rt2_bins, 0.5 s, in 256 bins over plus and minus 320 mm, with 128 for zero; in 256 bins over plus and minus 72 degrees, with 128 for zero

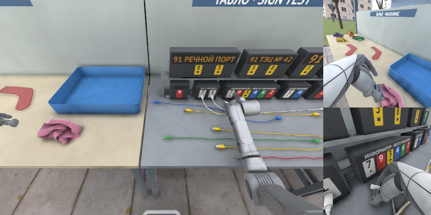R 756 -432 824, 54 36 -76, 56 -83 0, 2, tips 17 37 122, 19 64 124, 7 47 81, -11 43 71. L 451 559 1042, 58 -27 -77, -42 -91 0, 15, tips 16 -29 122, 18 -73 124, 7 -47 80, -11 -43 72. Base. Head 0 46. Camera 133 2 1434, 69 0 -72, 0 -100 0

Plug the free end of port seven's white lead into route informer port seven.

0 128 128 128 128 128 128 255 129 137 124 130 119 123 128 128 126 128 128 126 128 128 128 128 128 128 219 128 128 128 128 128 128 128 128 128 128 128 128 128 128 128 128 128
